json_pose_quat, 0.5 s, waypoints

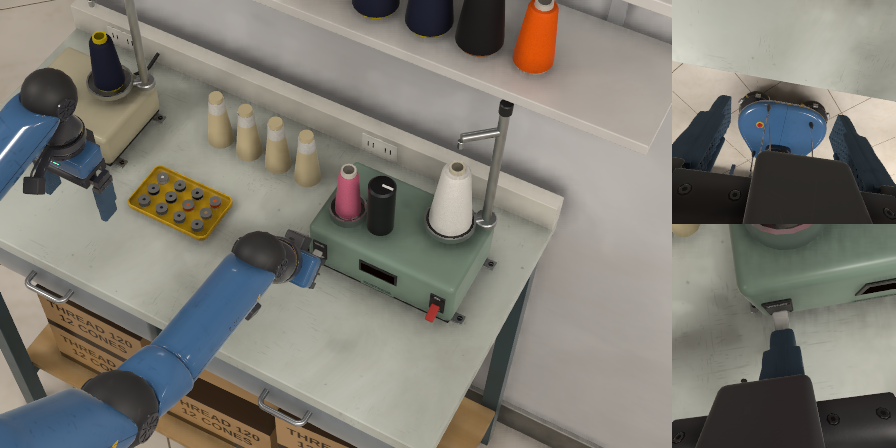R 769 -225 63, 58 0 -82, 0 -100 0, 0. L 631 90 197, 0 0 -100, 0 -100 0, 94. Camera -81 -750 1539, 51 29 -81, 49 -87 0
{"right": {"position": [0.769, -0.225, 0.063], "rotation": [0.001, -0.953, -0.001, -0.303], "gripper": 0.000}, "left": {"position": [0.631, 0.090, 0.197], "rotation": [0.000, -1.000, 0.000, 0.000], "gripper": 0.094}}

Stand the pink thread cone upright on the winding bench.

{"right": {"position": [0.770, -0.225, 0.059], "rotation": [0.001, -0.954, -0.001, -0.299]}, "left": {"position": [0.632, 0.090, 0.196]}}
